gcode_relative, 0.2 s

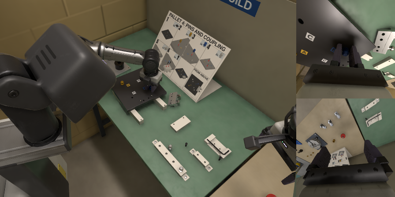R 624 -55 345, 0 0 -100, 0 100 0, 94. L 465 514 62, 0 0 -100, 70 -71 0, 23. Base. Camera 258 -191 847, 17 62 -77, 96 -27 0

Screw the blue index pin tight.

T2 G91 G1 X-0.3 Y0.0 Z-0.1 A0.0 B0.0 C23.8 S23.4
